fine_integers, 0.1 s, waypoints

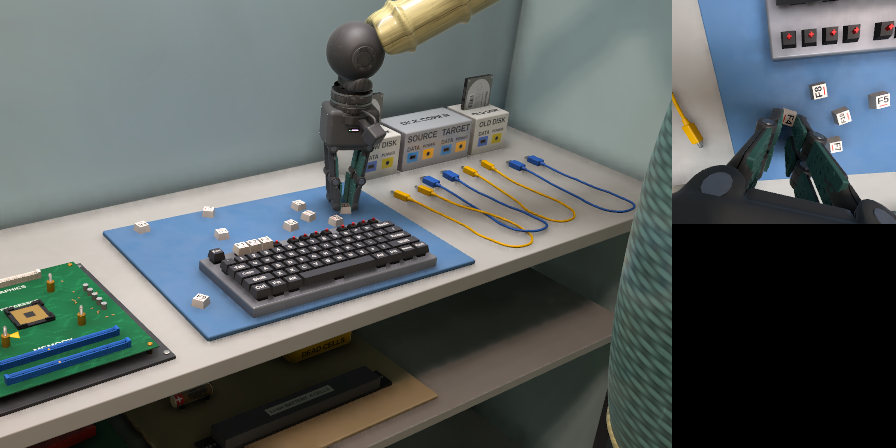R 736 -128 31, 0 0 -100, 54 84 0, 15. Base. Camera -138 889 616, 59 -68 -43, -73 -68 8
73556,-12845,3129,-8887,-30084,1,1494,0,0,0

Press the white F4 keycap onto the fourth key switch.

72279,-8560,6129,-12650,-28770,78,845,-12,0,-4
